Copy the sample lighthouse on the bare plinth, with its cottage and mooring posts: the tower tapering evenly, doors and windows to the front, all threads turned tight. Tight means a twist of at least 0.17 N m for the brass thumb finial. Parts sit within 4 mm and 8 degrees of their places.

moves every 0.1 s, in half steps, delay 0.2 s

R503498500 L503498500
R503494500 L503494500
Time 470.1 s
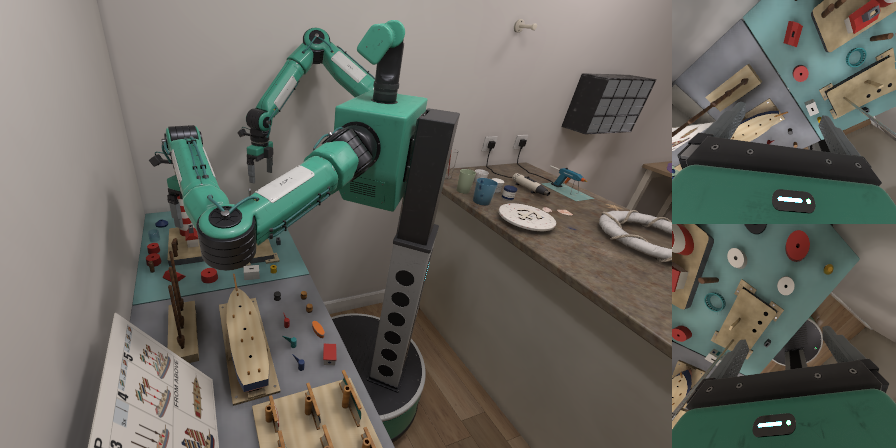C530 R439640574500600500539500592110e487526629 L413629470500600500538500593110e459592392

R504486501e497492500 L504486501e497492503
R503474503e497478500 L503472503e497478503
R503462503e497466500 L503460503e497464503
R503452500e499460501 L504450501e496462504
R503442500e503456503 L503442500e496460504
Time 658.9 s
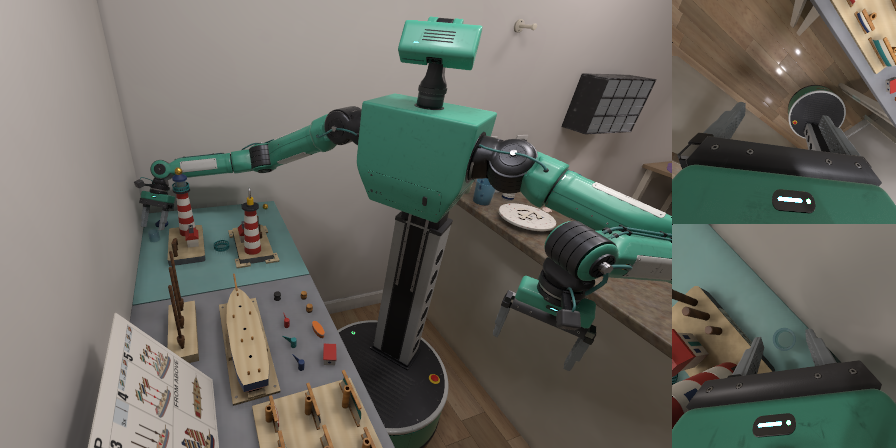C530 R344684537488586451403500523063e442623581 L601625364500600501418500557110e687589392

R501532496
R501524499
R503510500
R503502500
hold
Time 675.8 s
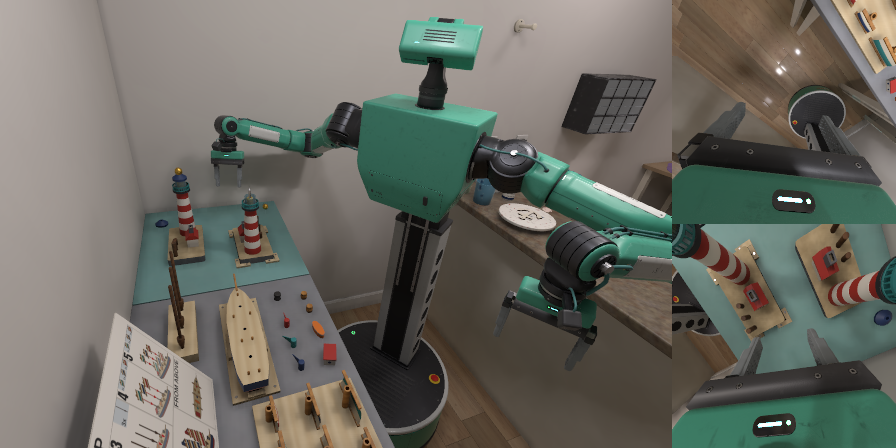C530 R410647561500597476400501500067e486620620 L601625364500600501418500557110e687589392

R385562522501548501500
R378558505500546503500
R379556495500544503500
R379554489500544503500
R379554489500544503503
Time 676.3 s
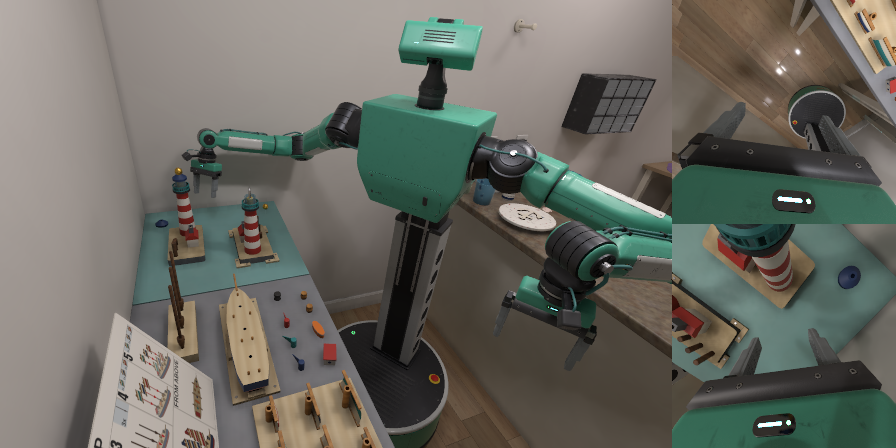C530 R382663569491597477409501541070e474621613 L601625364500600501418500557110e687589392

R382554489500542503500
R386554491500540503500
R402552491500534503500
R423550495500528503500
R452542496502518504500
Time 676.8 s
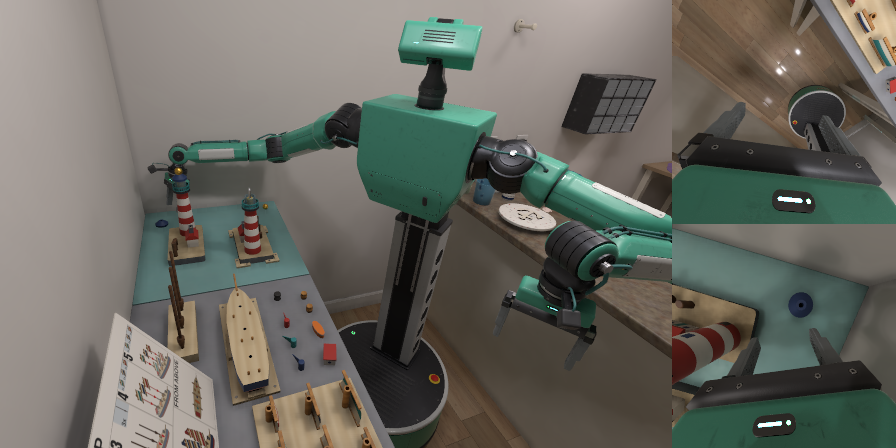C530 R351678566483597482430501572073e451619597 L601625364500600501418500557110e687589392

R476528497502508504500
R493514499
hold
hold
hold
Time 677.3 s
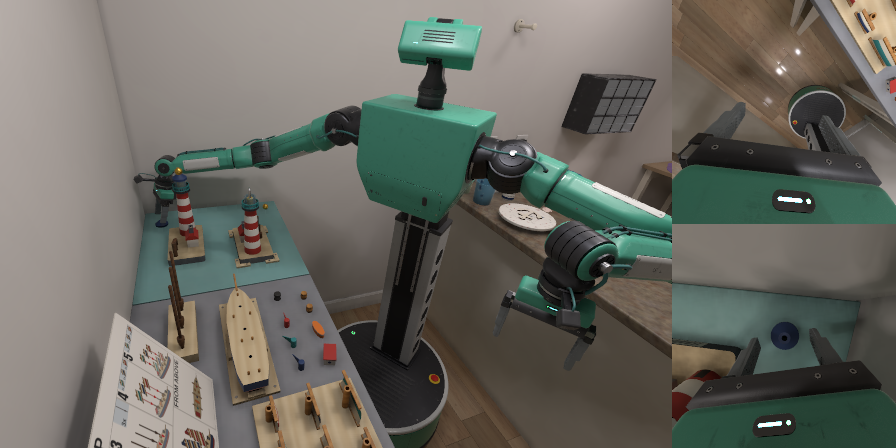C530 R340688565480597484441501581073e442620585 L601625364500600501418500557110e687589392

hold
hold
hold
R504496501
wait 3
R501504499500500500497
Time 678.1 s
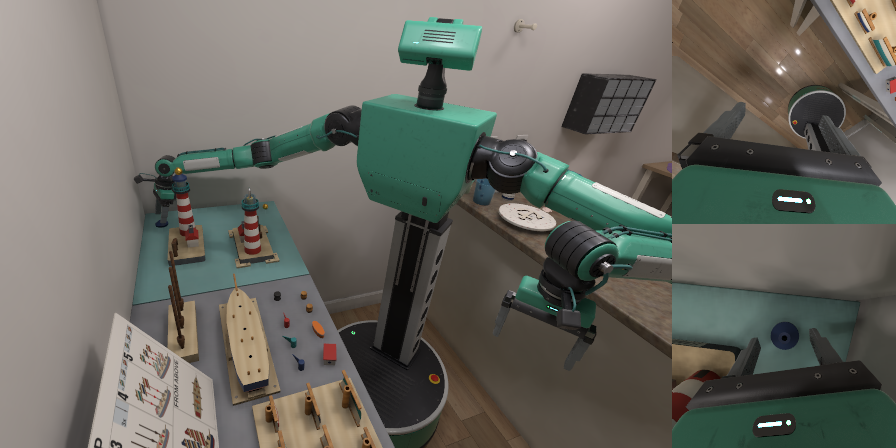C530 R340688565479597485441500581073e442620585 L601625364500600501418500557110e687589392

R501512499
R499522499500500500492
R499528499500500500489
R500526500
R503518500
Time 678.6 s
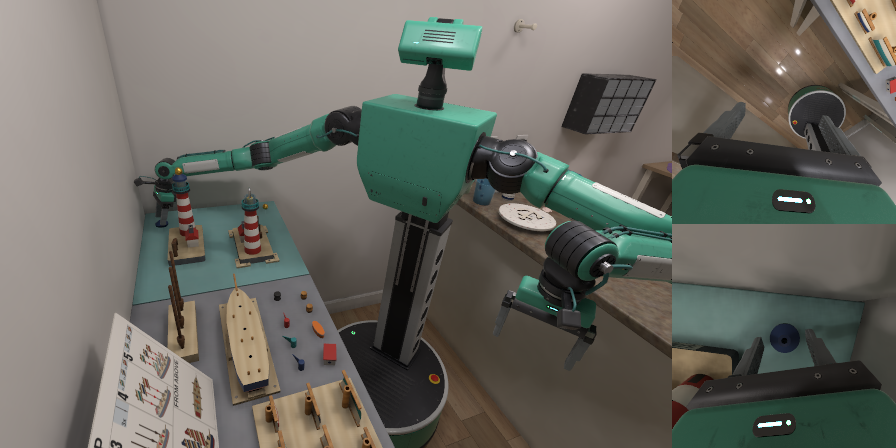C530 R339692564479597485441500581059e442621583 L601625364500600501418500557110e687589392

R501506501
hold
R501500501499500501481
hold
R503500500500500500500
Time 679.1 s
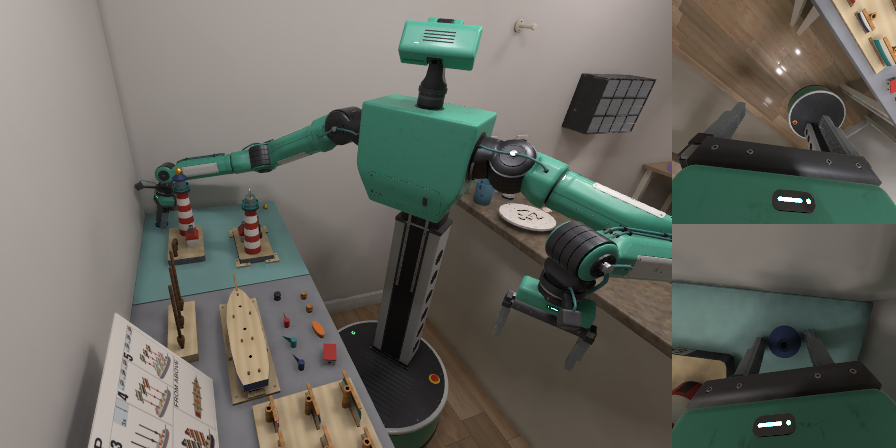C530 R339695564479597485441500581049e441623581 L601625364500600501418500557110e687589392

hold
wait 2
R503486500
R507470501
R517442502500494500500
R536420503500486500500
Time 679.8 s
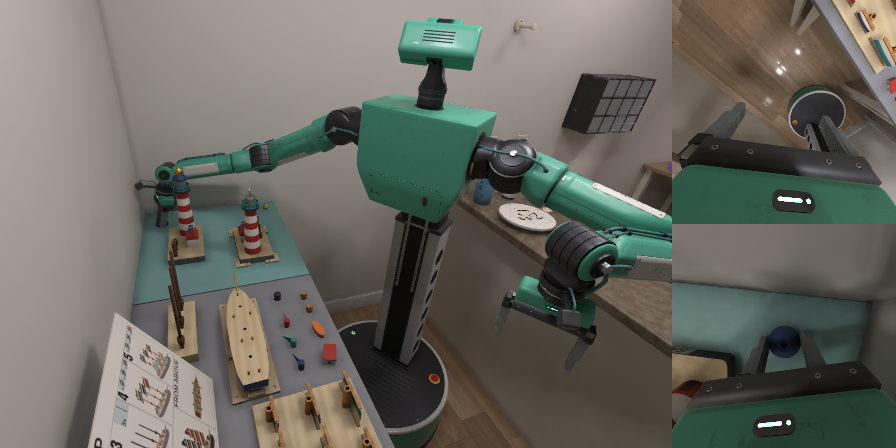C530 R339694564479597485441500581046e442623581 L601625364500600501418500557110e687589392

R564408504500474500500e549494567
R589408506500466500500e567508569
R605412504500460500500
R612414497500454500500
R613418484500450497500
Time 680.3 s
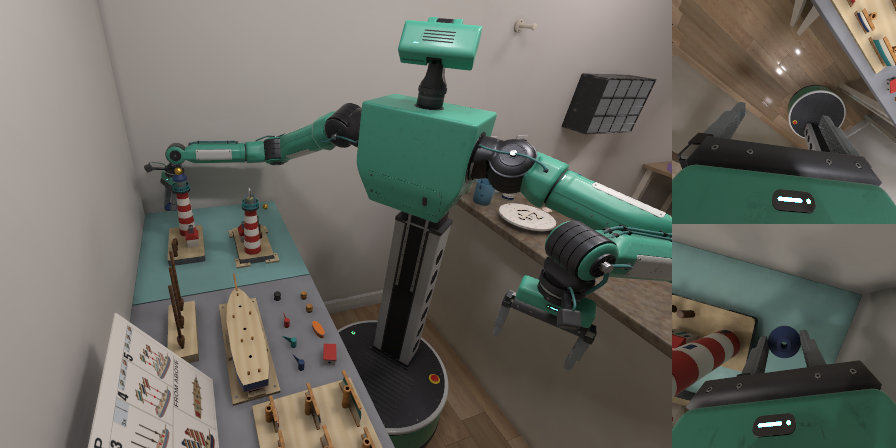C530 R354673565482597481426499567046e452621597 L601625364500600501418500557110e687589392

R613422471500448497500e553488546
R611428456500446497500e543484539
R611434444499444499500e534490528
R611438436499444499500
R609438432500444497500
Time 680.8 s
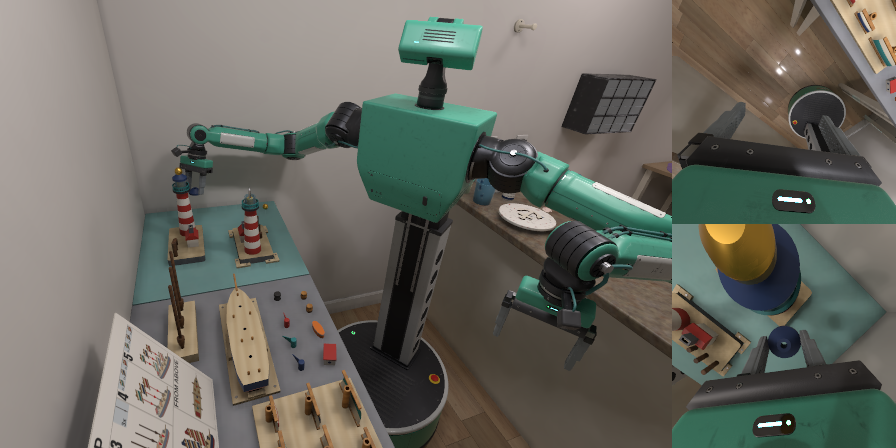C530 R382653558492597476404499528046e468619611 L601625364500600501418500557110e687589392

R609440429500442497500
R608440430499442499500
R608440430499442499500
R608440430500442497500e478468504
R606440432501444499500e466458501
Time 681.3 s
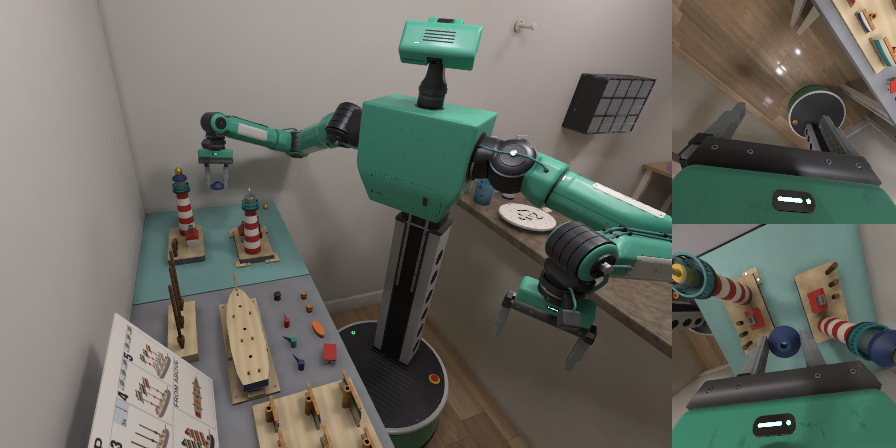C530 R410638541505597475402499478046e471618614 L601625364500600501418500557110e687589392

R605442433499444499500e459462492
R595450441499450499500
R579460450499458499500
R555480467500470497500
R533498482500482497500
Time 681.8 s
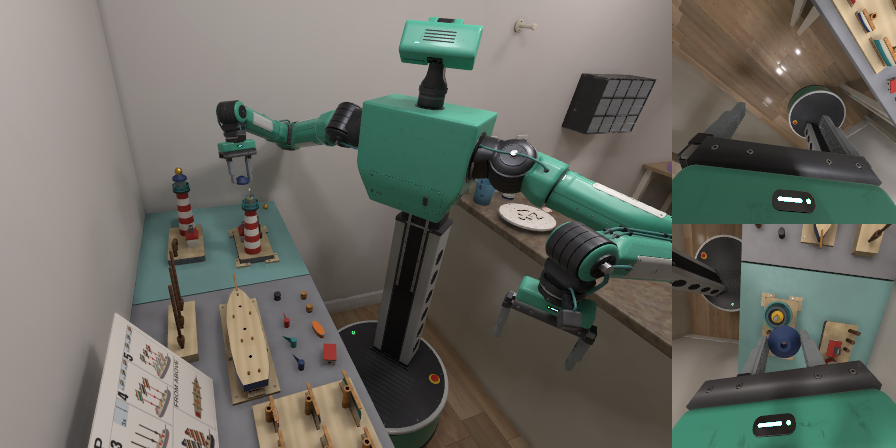C530 R435624524515597480423499436046e463610612 L601625364500600501418500557110e687589392

R514504494499492499500
R506502500
hold
hold
hold
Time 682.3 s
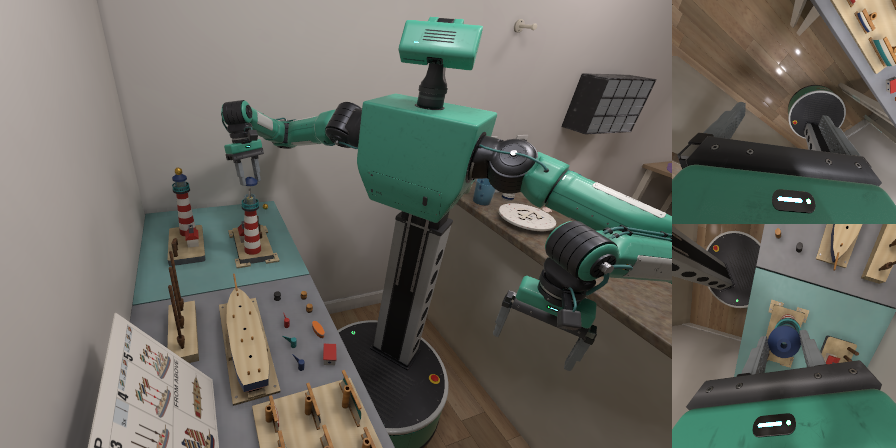C530 R441623520519597482431500428046e459608611 L601625364500600501418500557110e687589392

hold
R499500501
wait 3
R500506500
R499514499
R499518499
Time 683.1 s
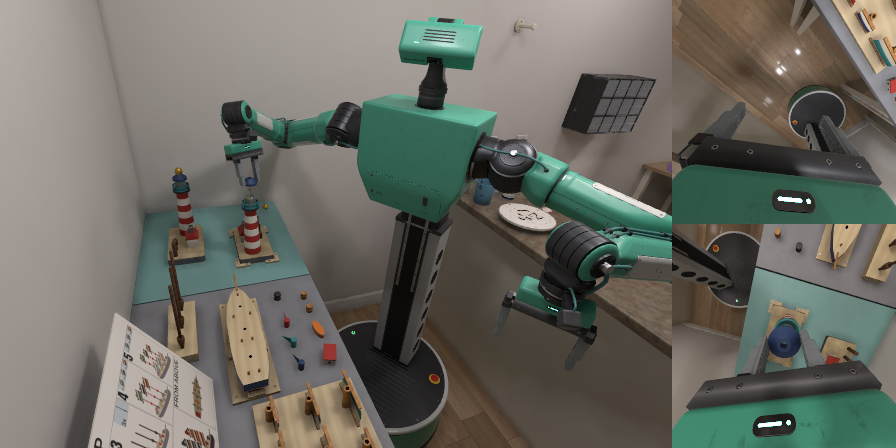C530 R441623520519597482431500428046e459608610 L601625364500600501418500557110e687589392

R500516500500500497500
R500514503
R500516503500500500500
R501522501
R501528501
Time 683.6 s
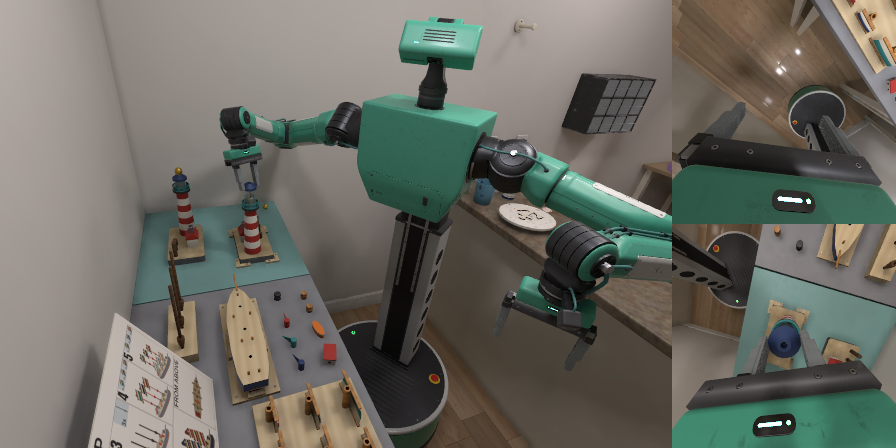C530 R440628520520596482431501428046e460609611 L601625364500600501418500557110e687589392

R501526501
R501518501e506498505
R501508501e503494506
hold
hold
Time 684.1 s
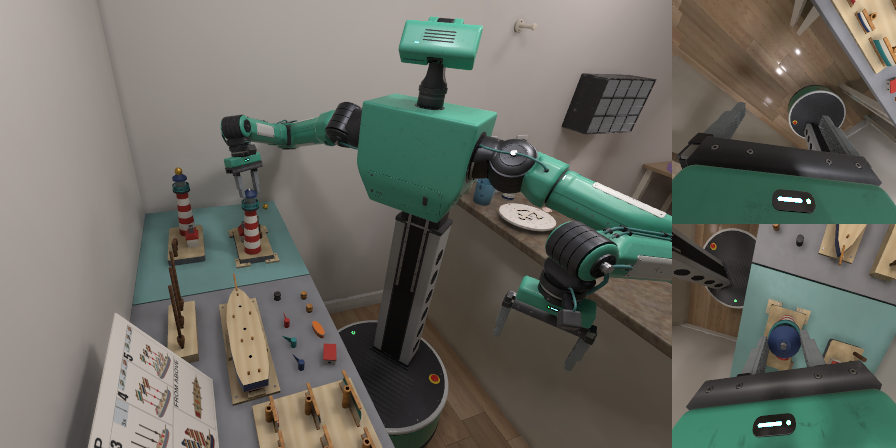C530 R441634520520596482431501428046e462610612 L601625364500600501418500557110e687589392

hold
R501498501500500500513
hold
hold
hold
hold
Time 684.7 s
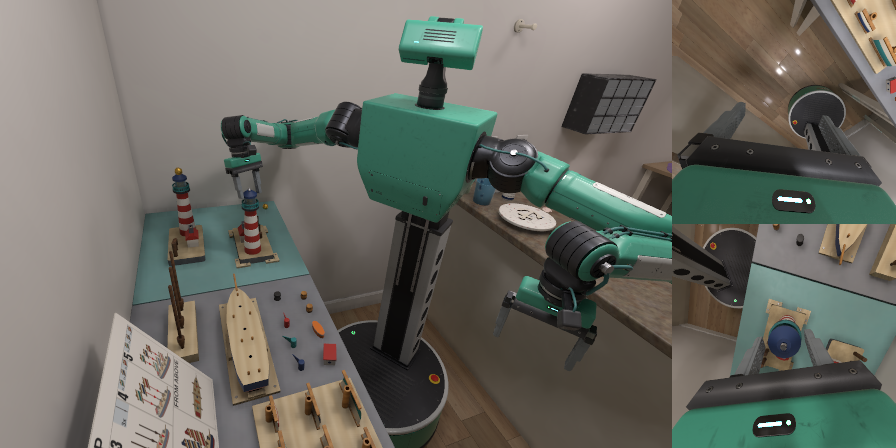C530 R441634520520596482431501428059e462609612 L601625364500600501418500557110e687589392

hold
R500490503
R500478503
R499460504
R500450506
R499454504
R500468503
R500484503
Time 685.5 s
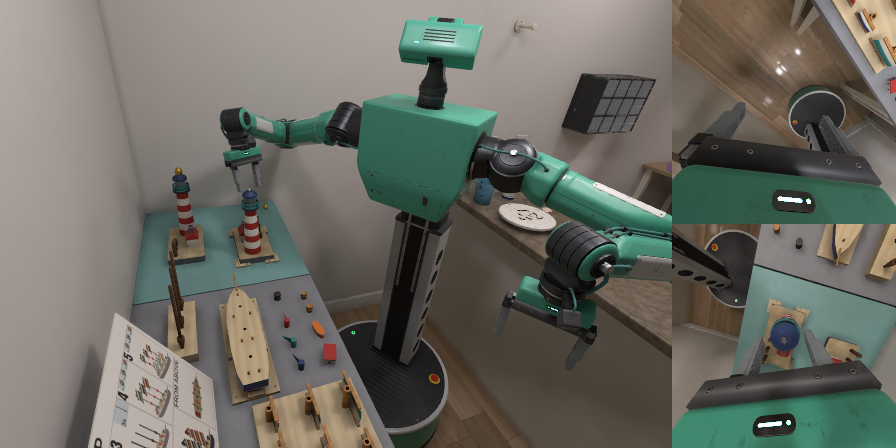C530 R440627520519596482431501428059e460608611 L601625364500600501418500557110e687589392

hold
hold
hold
R501496501 L501496501
R501488501e499486501 L501488501e499492499
R501474501e500472503 L501474501e499478499
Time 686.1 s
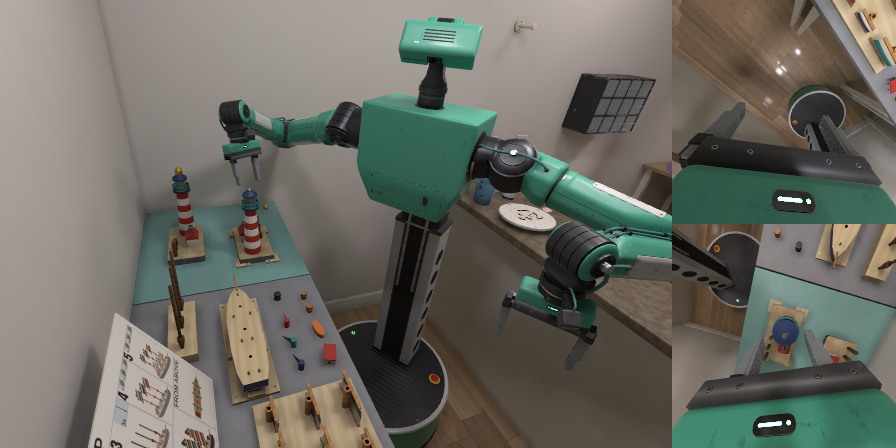C530 R440623521520596482431501428059e459607610 L601625364500600501418500557110e687589392

R503460503e501458501 L501460501e499464499
R503450503e499454499 L501450501e499456499
R501442501e494450497 L501442501e497452497
R501444501e494450497 L501444501e497454497
R501452501e497452500 L501450501e499456499
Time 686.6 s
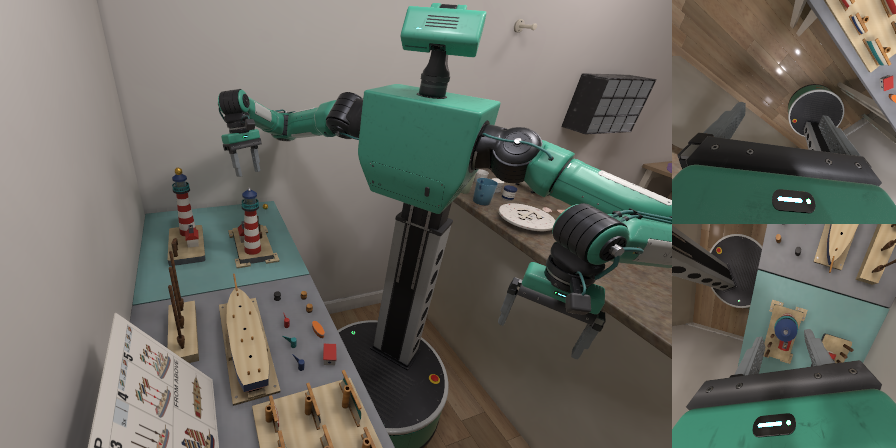C530 R440614521520596482431501428059e458600610 L601616364500600501418500557110e687582392

R501456501e500456500 L500456503e499458499
R500452503e500454500 L503454503e499456499
R500452503e500452500 L503452503e499454499
R503454503e500452500 L501452501e499454499
R503454503e500452500 L501452501e499454499
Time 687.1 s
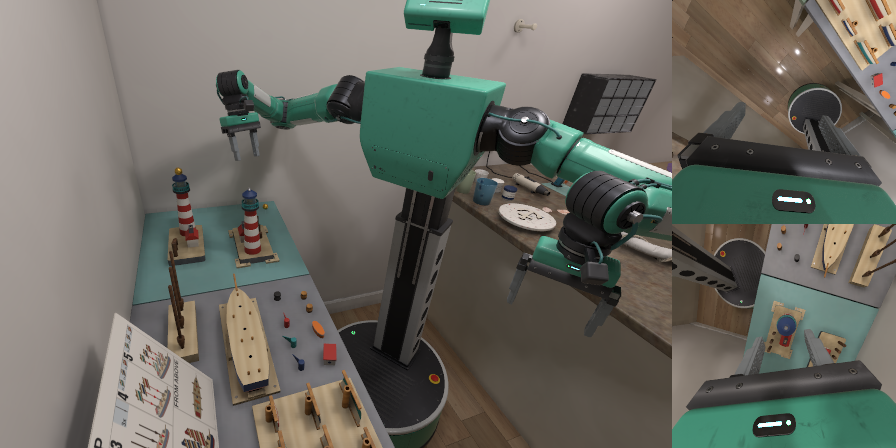C530 R440601521520596482431501428059e458588610 L601603364500600501418500557110e686570392

R501452501e499452501 L501454501e499454499
R501454501e497454500 L501454501e499456499
R501458501e499458499 L500456503e499460499
R501460501e501456501 L501458501e500460500
R501466501e504456504 L501466501e501456501
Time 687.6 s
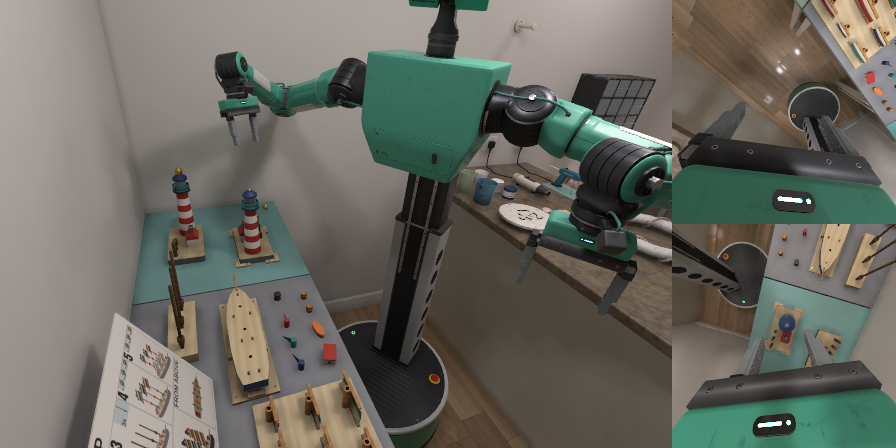C530 R440589521520596482431501428059e458576610 L601591364500600501418500557110e687557392

R503478503e503470503 L503478503e501470501
Re501488501
R501496501
hold
hold
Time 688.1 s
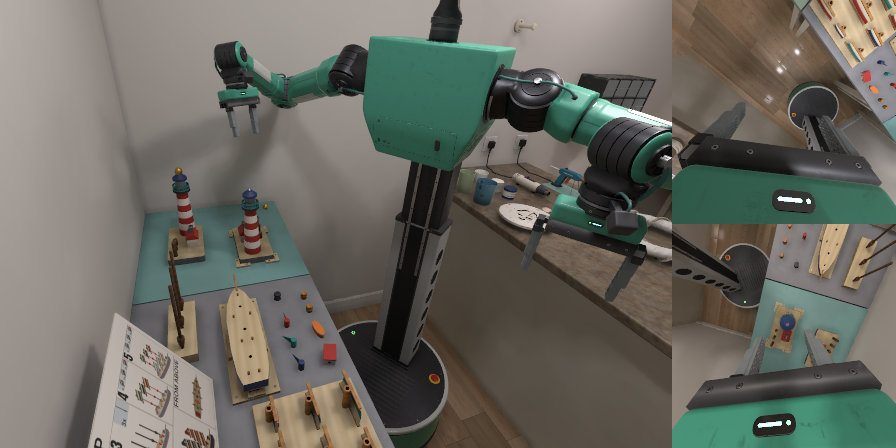C530 R440584521520596482431501428059e459567611 L601586364500600501418500557110e687549392

hold
R500508511500504500500
R501520523501508501500
R500540541503518503500
R500558559502526504500
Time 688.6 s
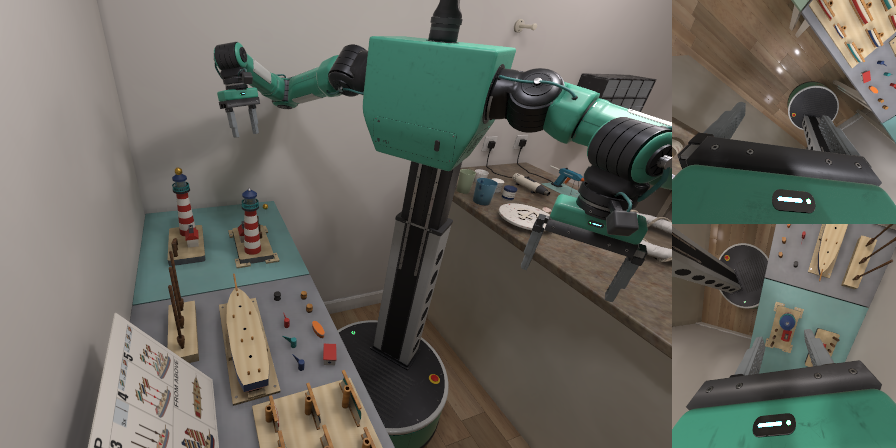C530 R440585522519596482430501429059e459568611 L601586364500600501418500557110e687549392

R497580577504532504500
R498592588506536505497e622540536
R498596591507540504500
R498596593507542504500
R495598594507540504500
